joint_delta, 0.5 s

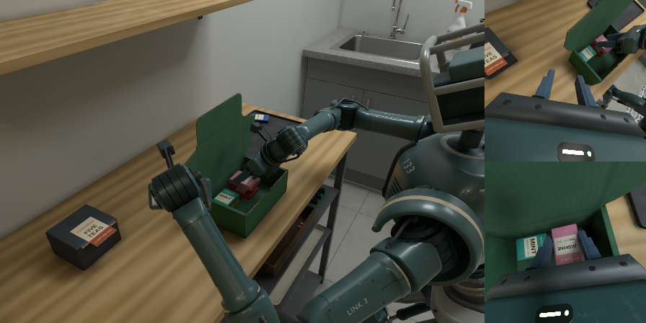R joints 88 2 -82 89 -134 93 82, 533 81 947, 66 2 -75, 1 -100 -2, 51. L joints 58 62 -14 91 -82 96 -27, 500 366 1071, 46 -55 -69, -76 -65 1, 40. Torso joints 295. Base. Camera 77 798 1558, 45 -70 -55, -84 -54 0

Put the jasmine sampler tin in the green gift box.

R478502480494479477508515 B500500500
